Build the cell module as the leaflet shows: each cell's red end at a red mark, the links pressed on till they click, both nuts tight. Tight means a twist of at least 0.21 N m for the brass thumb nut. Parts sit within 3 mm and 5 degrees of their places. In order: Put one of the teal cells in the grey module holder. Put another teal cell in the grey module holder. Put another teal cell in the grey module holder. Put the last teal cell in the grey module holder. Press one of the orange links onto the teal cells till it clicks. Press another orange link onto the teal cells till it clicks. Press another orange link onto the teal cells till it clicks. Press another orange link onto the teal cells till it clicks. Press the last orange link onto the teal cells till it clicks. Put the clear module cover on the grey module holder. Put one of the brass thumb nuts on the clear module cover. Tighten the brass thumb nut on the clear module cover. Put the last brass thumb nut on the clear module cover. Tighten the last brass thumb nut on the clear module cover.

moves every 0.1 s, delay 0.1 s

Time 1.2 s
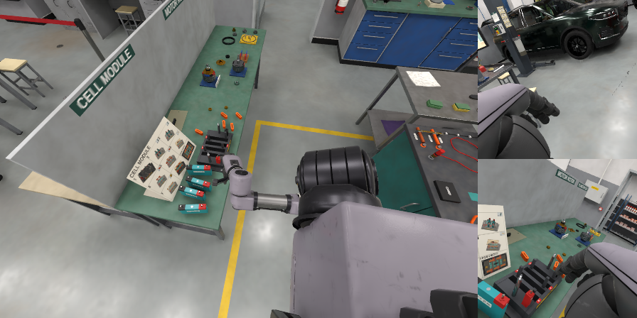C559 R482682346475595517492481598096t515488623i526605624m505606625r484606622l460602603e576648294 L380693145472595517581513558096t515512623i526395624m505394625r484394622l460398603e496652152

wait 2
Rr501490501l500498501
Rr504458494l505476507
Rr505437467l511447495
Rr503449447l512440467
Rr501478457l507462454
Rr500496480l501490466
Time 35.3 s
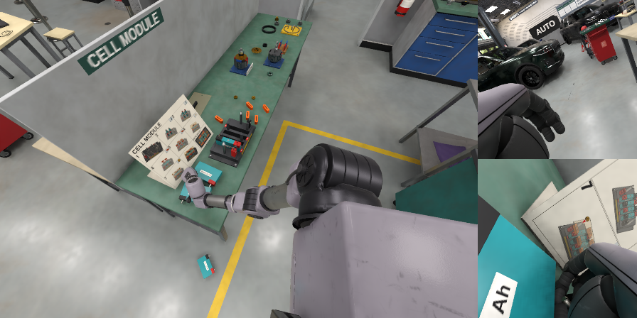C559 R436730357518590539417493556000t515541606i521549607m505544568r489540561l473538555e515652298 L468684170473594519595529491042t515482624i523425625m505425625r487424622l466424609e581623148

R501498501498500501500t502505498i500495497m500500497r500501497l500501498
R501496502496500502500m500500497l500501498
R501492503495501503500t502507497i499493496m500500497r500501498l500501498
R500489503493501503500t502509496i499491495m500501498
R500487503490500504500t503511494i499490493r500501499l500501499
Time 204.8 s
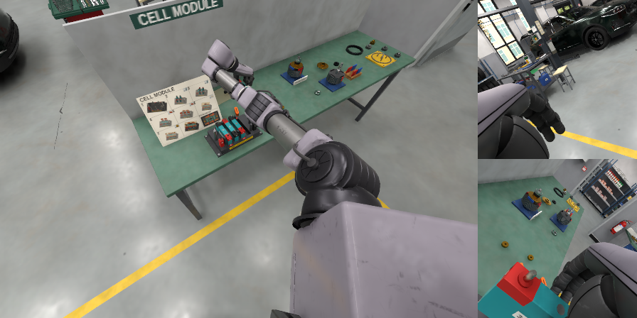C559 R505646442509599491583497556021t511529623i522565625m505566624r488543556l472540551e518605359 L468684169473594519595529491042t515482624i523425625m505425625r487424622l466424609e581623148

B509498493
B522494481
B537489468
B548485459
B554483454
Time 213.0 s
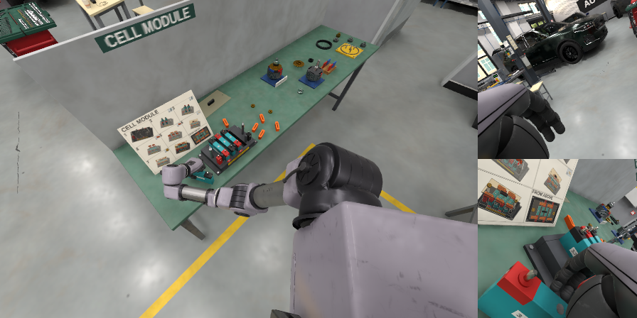C559 R445708356515599501531495595044t515518624i523576625m505576625r489540566l473538559e504648298 L468684170473594519595529491042t515482624i523425625m505425625r487424622l466424609e581623148

R500491501500499501500
R500481500501498502500
R501475500502495504500
R501475499503489506500
R502480499505485508500
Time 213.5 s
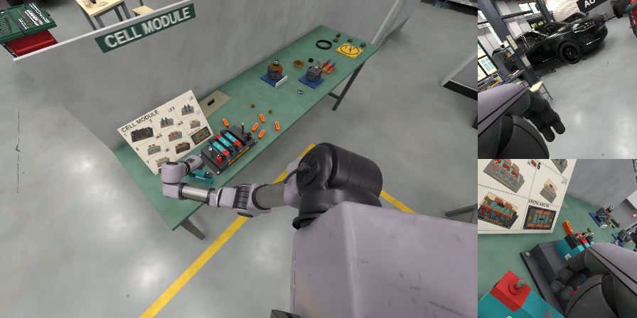C559 R445701356512599503528494596044t515518624i523576625m505576625r489540566l473538559e508650298 L468684170473594519595529491042t515482624i523425625m505425625r487424622l466424609e581623148

R503488499506484509500
R503495499506484509500i500499500m500499500
R502498499506484509500
R502500499507484508500
R502501499507483507500
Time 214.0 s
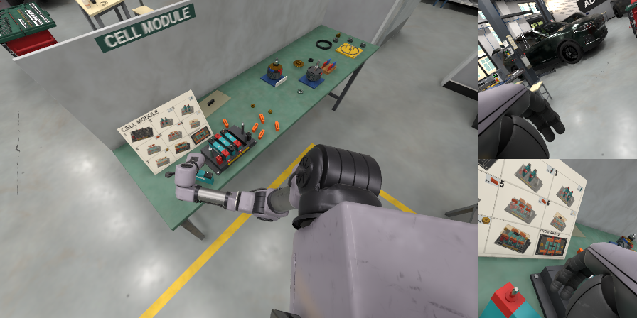C559 R445695356494599513501487599043t515518624i523576625m505576625r489540566l473538559e524655296 L468684170473594519595529491042t515482624i523425625m505425625r487424622l466424609e581623148

R502501499507483507500t500501500
R501501500507482507500
R502501500508482506500i500499500
R502501500508483505500
R502501499508483504500
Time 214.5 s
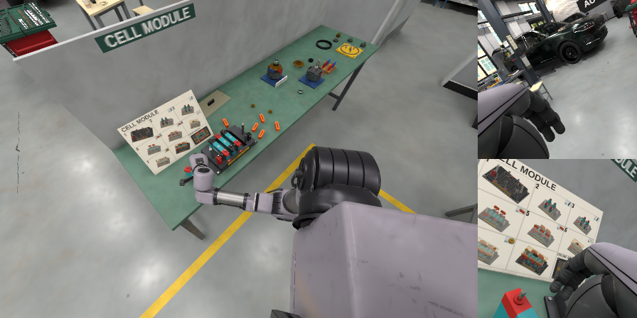C559 R445695356478595522473472592042t515518624i523575625m505575625r489540566l473538559e541656296 L468684170473594519595529491042t515482624i523425625m505425625r487424622l466424609e581623148

R501501499508482503500
R501502500508482501500t500501500m500499500
R501502501508482499500
R501501500507482498500t500502500i500499500
R501500500507482496500t500501500
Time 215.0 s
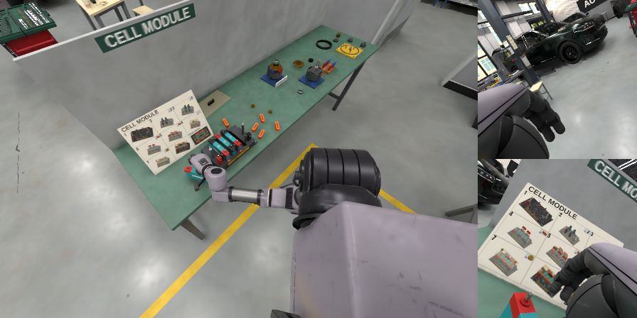C559 R446695356467591527446459574041t515519624i523575625m505575625r489540566l473538559e552654301 L468684170473594519595529491042t515482624i523425625m505425625r487424622l466424609e581623148

R500500500506482495500m500499500
R500500501506483495500
R500500501506482495500
R501501500507482495500
R500500500507482495500
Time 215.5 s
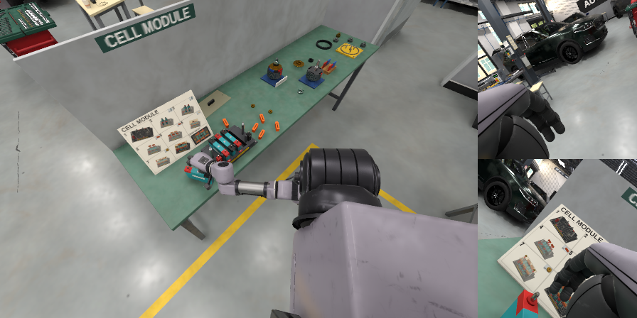C559 R446696356466590527423457547039t515520624i523574625m505574625r489540566l473538559e557651308 L468684170473594519595529491042t515482624i523425625m505425625r487424622l466424609e581623148

R500500500506483495500
R500500500506483495500t500501500i500499500
R501500500507482495500
R501501500507482494500t500502500m500499500
R500500500507482494500t500501500
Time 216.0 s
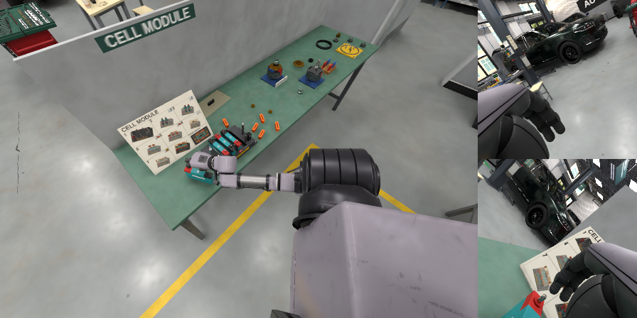C559 R446696356465590527409461515038t515520624i523573625m505574625r489540566l473538559e560648315 L468684170473594519595529491042t515482624i523425625m505425625r487424622l466424609e581623148

R500500500506482494500
R500500500506482495500
R500500500506482495500
R500500500506482494500
R500500500506482493500i500499500m500499500
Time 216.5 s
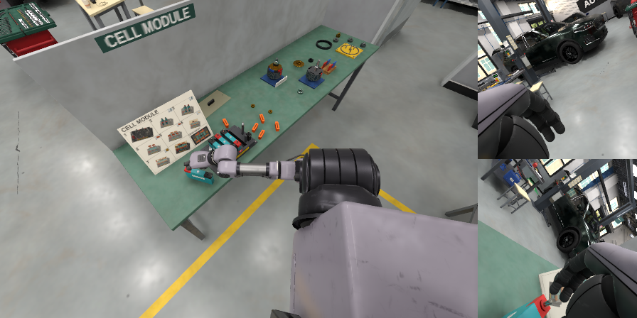C559 R446696356466590527407470480037t515521624i523573625m505573625r489540566l473538559e560643324 L468684170473594519595529491042t515482624i523425625m505425625r487424622l466424609e581623148

R500500500504482493500
R500500500502482492500
R500500501502483490500
R499499502501483490500
R499500501500483490500
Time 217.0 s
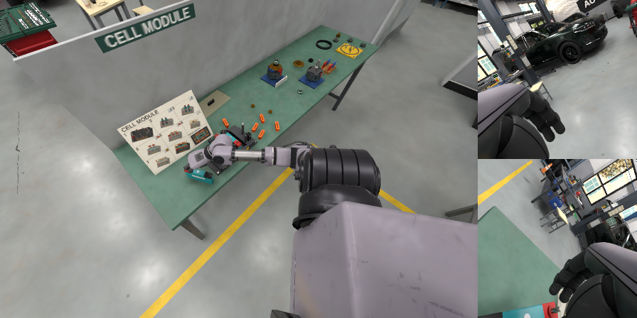C559 R446696356470593523415486449036t515521624i523572625m505572625r489540566l473538559e555638334 L468684170473594519595529491042t515482624i523425625m505425625r487424622l466424609e581623148

R499499501499483490500
R499500501498483490500
R499500501498483490500
R499500501497483490500
R499500501497483490500
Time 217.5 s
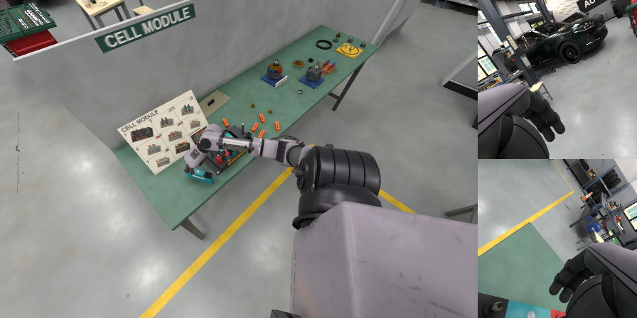C559 R446696356481597514434498425036t515521624i523572625m505572625r489540566l473538559e543636339 L468684170473594519595529491042t515482624i523425625m505425625r487424622l466424609e581623148

R498500501496483490500
R498500501496484491500
R499500501496484491500
R500501501496486492500
R499501500497490494500
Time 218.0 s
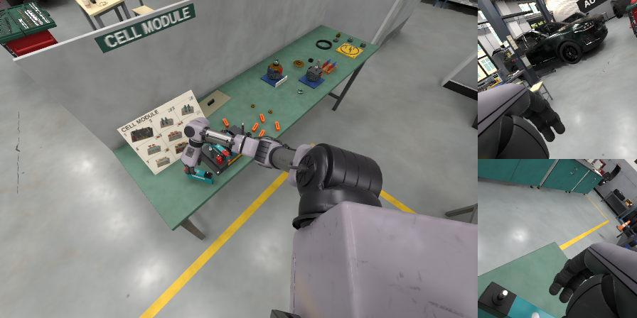C559 R446697356494600504460501408036t515521624i523572625m505572625r489540566l473538559e523636337 L468684170473594519595529491042t515482624i523425625m505425625r487424622l466424609e581623148

R499500500498494496500
hold
R500500500500499499500
hold
hold
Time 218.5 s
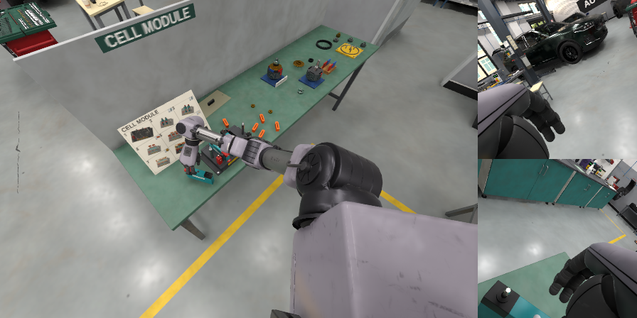C559 R446697356500600500470500404036t515521624i523572625m505572625r489540566l473538559e515634336 L468684170473594519595529491042t515482624i523425625m505425625r487424622l466424609e581623148

hold
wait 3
R501510500
R502519501
R501521500
R499517500t500502500i500499500m500499500
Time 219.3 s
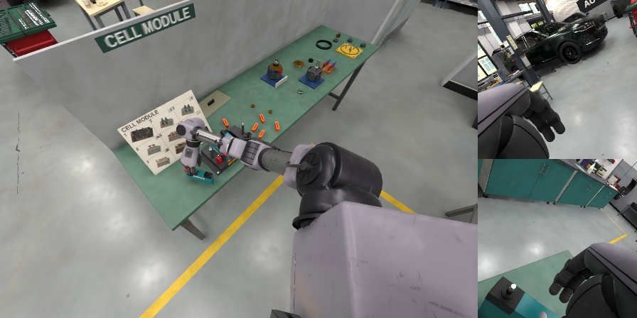C559 R447701356500600500470500405036t515521624i523572625m505572625r489540566l473538559e513635334 L468684170473594519595529491042t515482624i523425625m505425625r487424622l466424609e581623148

R499515501501501500500t500505500i500495500m500495500
R500513500t500505500m500492500
R500508500t500505500i500495500m500496500
Rt500505500i500495500m500501500
Rt499500500i500495500
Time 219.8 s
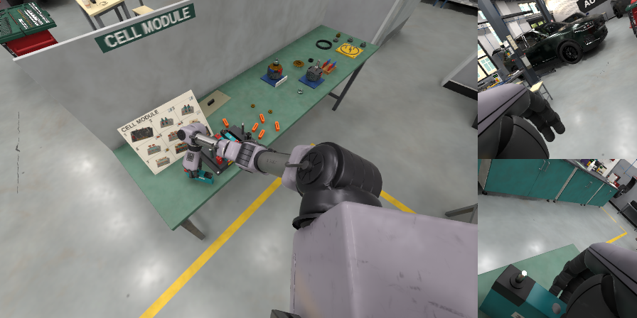C559 R446708356500600500469500405026t515526625i522567625m505566625r489540566l473538559e509635332 L468684170473594519595529491042t515482624i523425625m505425625r487424622l466424609e581623148

Rt500510497i500495498m500493498r500500499l500500499
Rt502522493i499489496m500488496r500500497l500500497
Rt503530488i499485495m500485494
Rr500500497l500500498
R500499500t504529489i499484495m500485494r500500497l500500498
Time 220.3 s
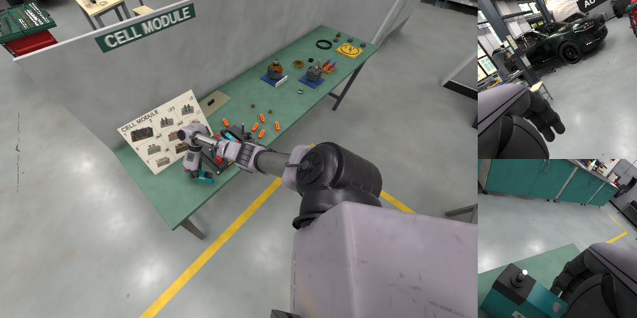C559 R446708356500600500469500405022t515529624i522565625m505566625r489540563l473538557e509635332 L468684170473594519595529491042t515482624i523425625m505425625r487424622l466424609e581623148

R500497500l500500498
R500493500r500500497l500500498
R500485500
R499475501t503527489i499486495m500486494r500501497l500501498
R498463502t503526490m500487495l500501498
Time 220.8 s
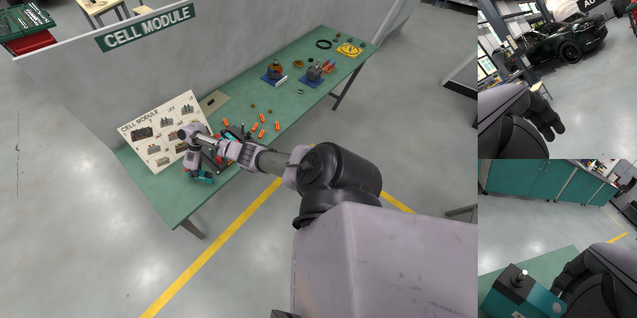C559 R447706356500600500469500405021t515529624i522565625m505565625r489540559l473538554e511635333 L468684169473594519595529491042t515482624i523425625m505425625r487424622l466424609e581623148

R499452501t503525491i499487496r500501498l500501498
R499447501r500501499
R499446501r500501499l500501499
R499447501
R499446501t503523492m500488495r500501499l500501499
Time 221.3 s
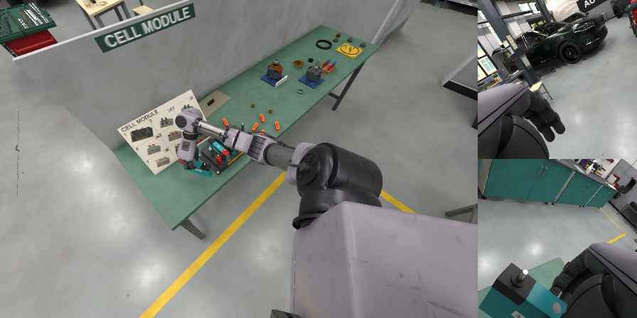C559 R447683356500600501470501405021t515529624i522565625m505565625r488542556l473539552e520632340 L468684169473594519595529491042t515482624i523425625m505425625r487424622l466424609e581623148

R500451501i499488496
R500456501
R499465501t503522492
R499475501
R499486500
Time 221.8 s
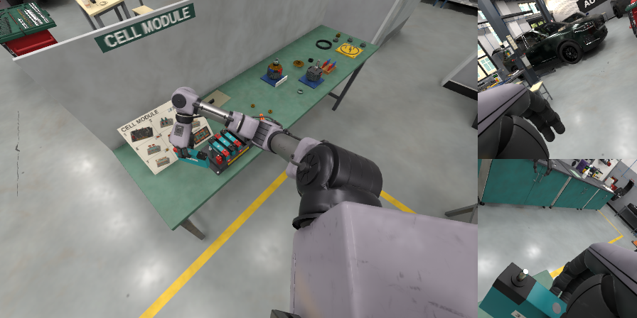C559 R447660356500600501470501405022t515529624i522565625m505565625r488543556l472540551e523624349 L468684170473594519595529491042t515482624i523425625m505425625r487424622l466424609e581623148

Rt502524492i499487496
hold
hold
hold
hold
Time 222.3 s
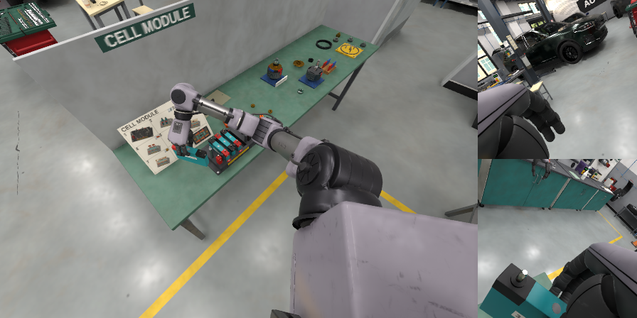C559 R447657356500600500469500405022t515529624i522565625m505565625r488543556l472540551e523623350 L468684169473594519595529491042t515482624i523425625m505425625r487424622l466424609e581623148

B500497498
B501486492
Rt503523492i499488496 B502471482
B504456473
B504447468
